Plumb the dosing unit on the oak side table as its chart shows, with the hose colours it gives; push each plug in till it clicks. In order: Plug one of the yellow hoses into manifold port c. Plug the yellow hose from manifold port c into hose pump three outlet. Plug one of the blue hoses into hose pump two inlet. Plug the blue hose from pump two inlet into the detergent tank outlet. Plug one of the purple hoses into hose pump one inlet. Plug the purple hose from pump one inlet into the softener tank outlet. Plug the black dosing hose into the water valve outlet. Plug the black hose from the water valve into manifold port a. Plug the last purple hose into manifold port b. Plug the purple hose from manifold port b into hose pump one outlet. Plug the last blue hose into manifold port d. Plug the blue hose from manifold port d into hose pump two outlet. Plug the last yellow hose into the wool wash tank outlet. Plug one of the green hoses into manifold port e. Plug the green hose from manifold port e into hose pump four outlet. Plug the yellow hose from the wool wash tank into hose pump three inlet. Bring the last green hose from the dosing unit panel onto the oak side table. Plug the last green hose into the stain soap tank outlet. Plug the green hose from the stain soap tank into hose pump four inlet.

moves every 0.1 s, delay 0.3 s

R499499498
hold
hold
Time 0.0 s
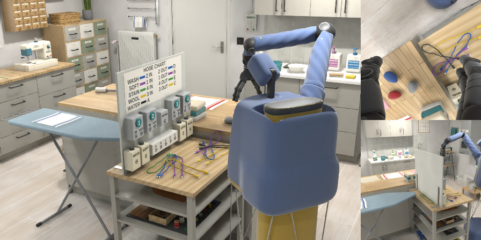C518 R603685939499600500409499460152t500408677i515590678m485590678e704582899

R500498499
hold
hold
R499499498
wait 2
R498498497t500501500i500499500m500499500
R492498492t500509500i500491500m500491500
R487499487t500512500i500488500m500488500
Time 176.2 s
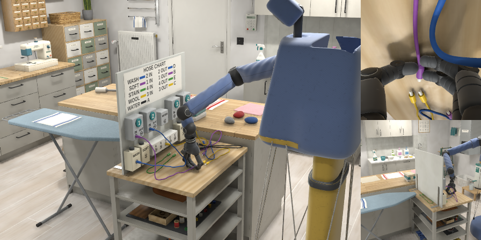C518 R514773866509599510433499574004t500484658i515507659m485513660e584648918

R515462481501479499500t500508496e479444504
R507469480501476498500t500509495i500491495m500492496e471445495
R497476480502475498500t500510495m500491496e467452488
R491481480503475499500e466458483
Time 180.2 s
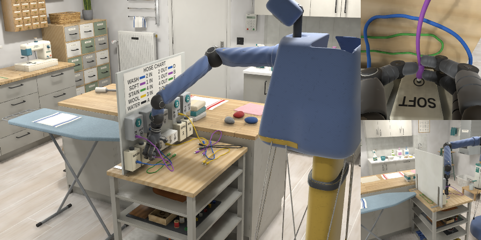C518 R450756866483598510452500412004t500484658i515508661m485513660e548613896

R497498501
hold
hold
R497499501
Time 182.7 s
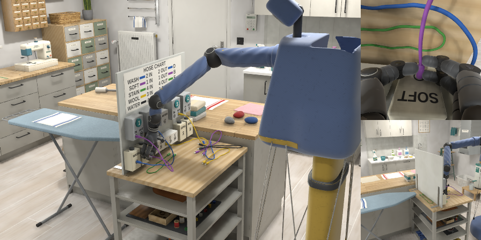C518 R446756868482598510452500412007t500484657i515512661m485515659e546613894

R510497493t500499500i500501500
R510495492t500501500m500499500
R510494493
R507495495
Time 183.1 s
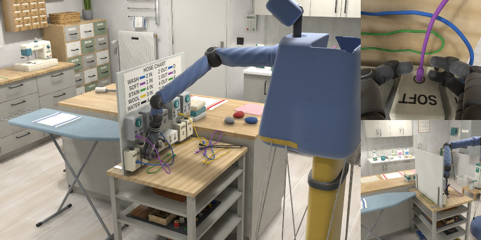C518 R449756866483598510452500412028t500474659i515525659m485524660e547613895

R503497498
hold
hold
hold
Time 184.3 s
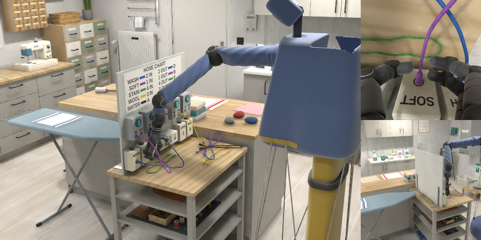C518 R452754864483598510452500412027t500475659i515524660m485524660e549612897

hold
hold
hold
hold
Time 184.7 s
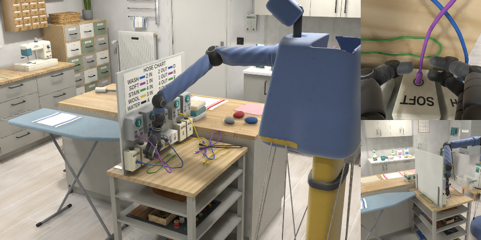C518 R452754864483598510452500412027t500475659i515524660m485524660e549612897

hold
hold
hold
hold
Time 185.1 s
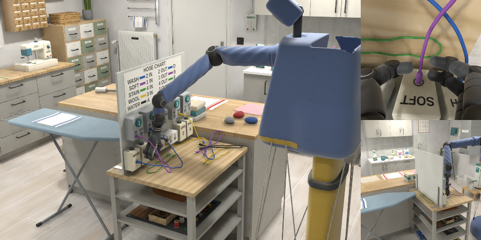C518 R452754864483598510452500412027t500475659i515524660m485524660e549612897

R507488495t500503500i500497500m500497500e501492502
R513476491t500510500i500489500m500490500
R518463489500500502500t500504498i500497499m500496499
R520455487501501502500t500501500i500498500m500498500
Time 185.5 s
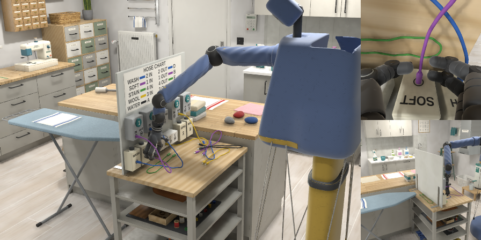C518 R453753864483598510452500412026t500475659i515524660m485523660e549610898

R521450488502502503500t500501500i500496500m500496500
R520449487502502503500i500496501e511467510
R523450494501502502500t500504500i500496500e515465512
R525451501501501501500t500502499e521468516
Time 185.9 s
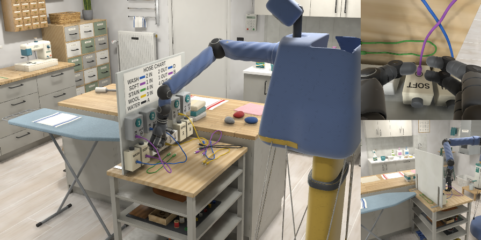C518 R461735859479597511451500413015t500480658i515518660m485518660e555598905

R528456513501501501500t500509495i500493496m500493496e527472520
R529464523502501500500t500501500i500499500m500499500
R526485532504500500500t500503499i500497499m500497499
R521507538506500500500t500497503i500502502m500503502e518503514
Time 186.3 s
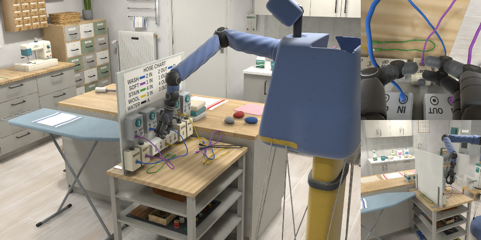C518 R472715860475596514449499414006t500485657i515514659m485513659e565583912

R514526538508500500500e508513508
R507537535509500500500e500519503
R500543529508499500500e493528499
R494545525506500501500e492531498
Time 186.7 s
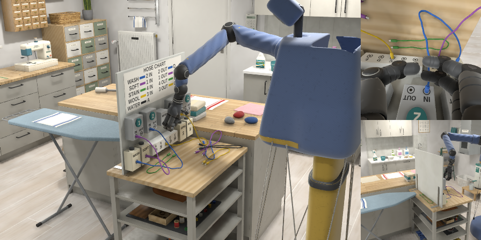C518 R481716876475594521449506414004t500486658i515512659m485512659e573582919

R490547520504500501500e490535496
R485547517e487534493
R482548514
R480547512
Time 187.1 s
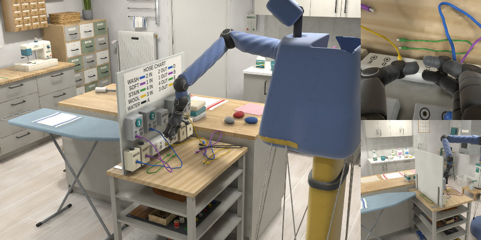C518 R479735888475592529449513415005t500485658i515513660m485513660e570594918

R482544510e495547494
R484538509e499547495
R488531507e498535494
R490526504e493523491
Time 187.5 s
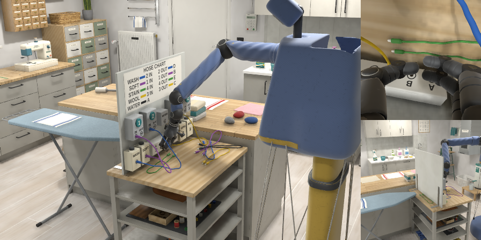C518 R471756894475592529450514415005t500485658i515513660m485513660e566610914

R492522502e493520491
R496519501
R504514496
R512508491
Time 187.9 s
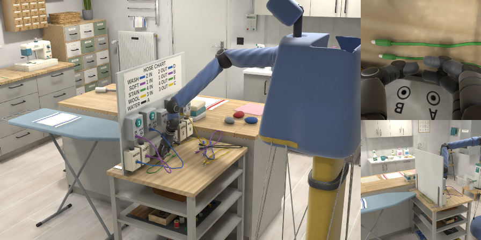C518 R466768897475592530450513415005t500485658i515513660m485513660e564620911

R520503486
R525500484
R528500482i500501501e507500506
R527500482
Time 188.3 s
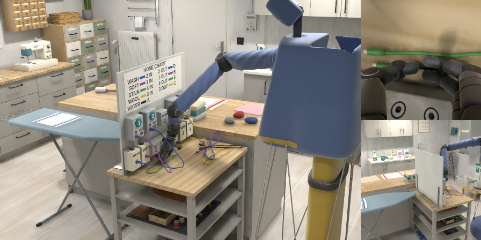C518 R469772895474592530450513415005t500485658i515513659m485513660e564623911

R527499481
R527499482i500502501
R523495485i500502501
R517489489e503494503
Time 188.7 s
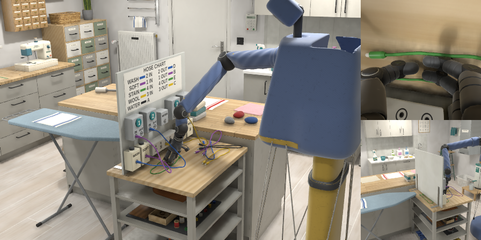C518 R480773888474592530450513415005t500485659i515513659m485513660e568623914

R511481494499503499500e504489505
R510476497496507499500i500499500e508487508
R514476498494512499500
R520479497492515499500
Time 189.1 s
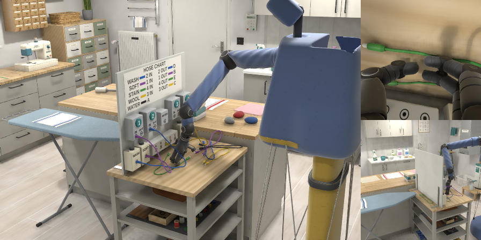C518 R489770883474592529449513415006t500485659i515514660m485513660e571622917

R522480496491516499500
R521481496491516499500
R517485497493513498500
R512489497495509498500
